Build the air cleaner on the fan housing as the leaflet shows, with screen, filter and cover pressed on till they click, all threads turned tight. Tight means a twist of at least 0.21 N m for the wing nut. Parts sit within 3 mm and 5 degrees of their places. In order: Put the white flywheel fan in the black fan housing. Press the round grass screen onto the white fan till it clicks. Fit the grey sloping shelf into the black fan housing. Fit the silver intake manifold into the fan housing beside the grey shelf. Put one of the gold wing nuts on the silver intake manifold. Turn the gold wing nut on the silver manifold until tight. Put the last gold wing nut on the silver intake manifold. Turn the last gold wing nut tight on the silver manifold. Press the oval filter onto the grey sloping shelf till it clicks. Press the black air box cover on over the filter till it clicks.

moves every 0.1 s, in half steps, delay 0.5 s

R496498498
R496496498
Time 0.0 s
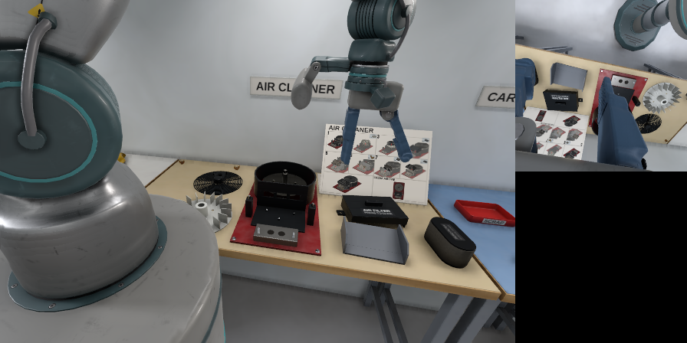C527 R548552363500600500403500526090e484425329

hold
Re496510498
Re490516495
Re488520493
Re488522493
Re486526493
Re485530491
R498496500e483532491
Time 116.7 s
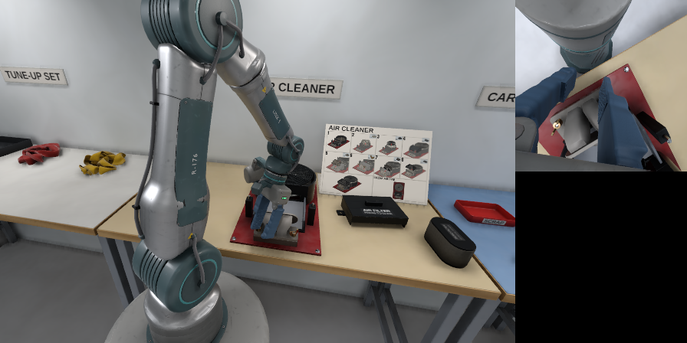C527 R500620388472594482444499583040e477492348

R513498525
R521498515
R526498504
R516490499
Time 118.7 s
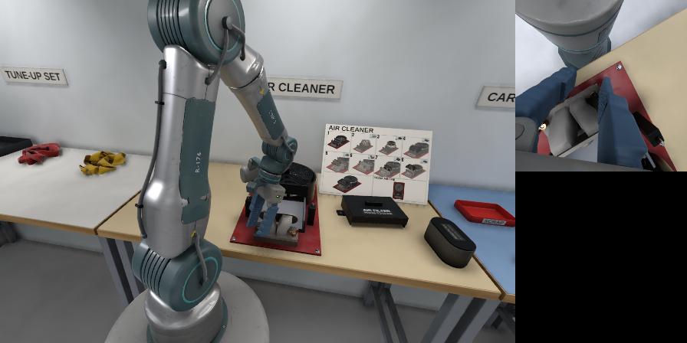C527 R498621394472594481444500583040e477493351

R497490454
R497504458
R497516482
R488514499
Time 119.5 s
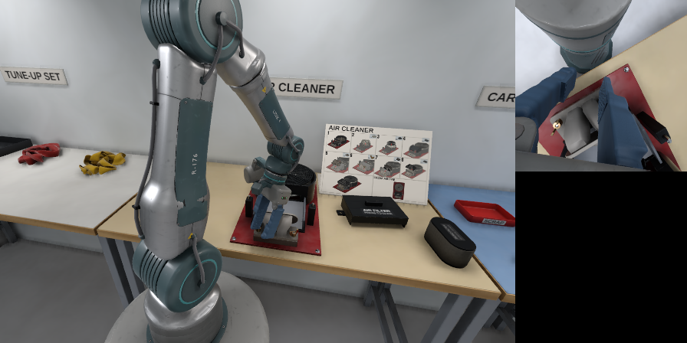C527 R500620388472594482444499583040e476492347

hold
R498498500500502500500
R494498504498508500500
R492498508498514502500
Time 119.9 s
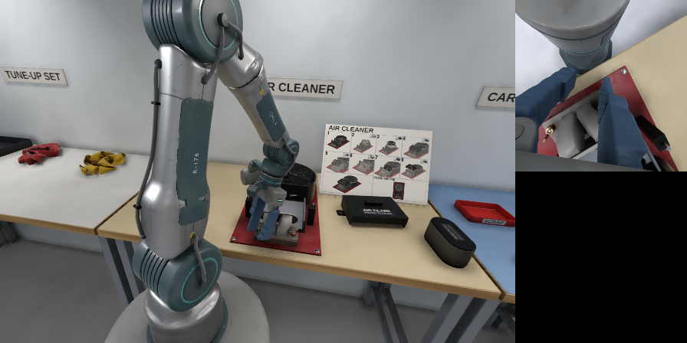C527 R497621389472594482444500583040e476492348

R491498510500518502500
R493498510500522500500
R493498512500524498500
R495498512502526500500
R499498512502526500500
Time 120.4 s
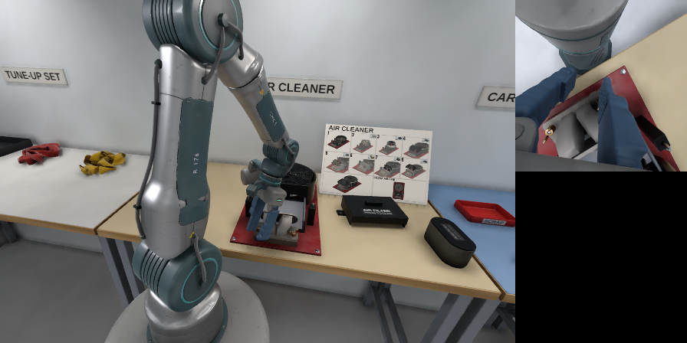C527 R497621389471594482447500585040e476493348

R503498512500526500500
R505498512500524500500
R507498510502516500500
R510498507502506498500
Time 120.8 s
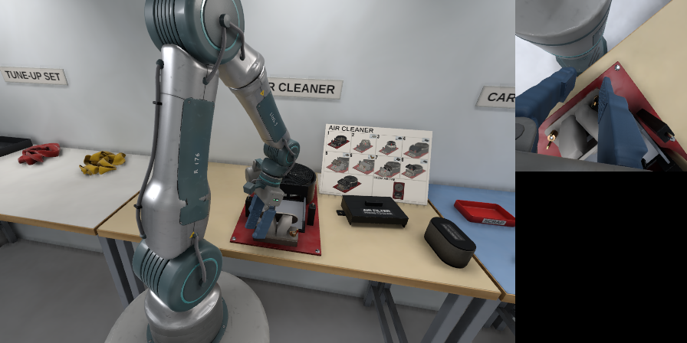C527 R496621392468594486462501592040e476493348

R512498507
R514496505500500498500
R500498498500500500500
hold
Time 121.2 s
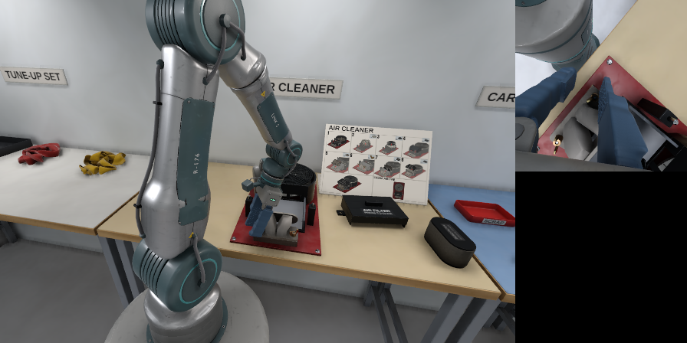C527 R496621394466594492477500597040e477493348

hold
hold
hold
hold
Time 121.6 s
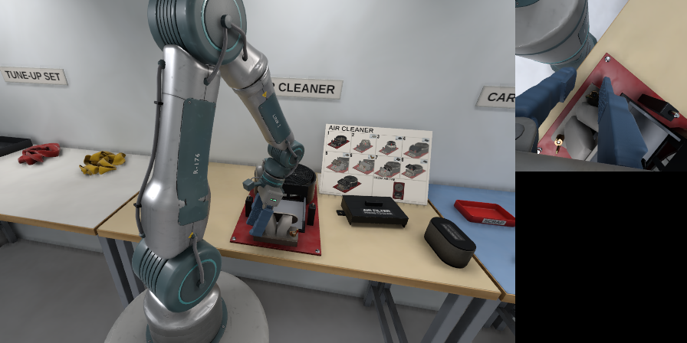C527 R497621395466594493480500598040e478493349

R500498500
hold
R508498502
R516498505
R522498507
R525498510
hold
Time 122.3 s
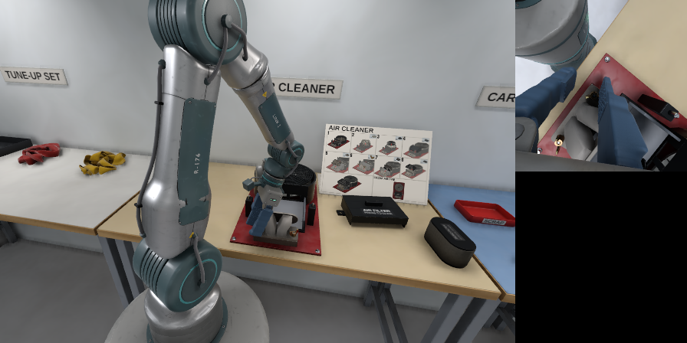C527 R496621395465594493480500598040e478493349

hold
hold
R508486502
R498468498502500494540
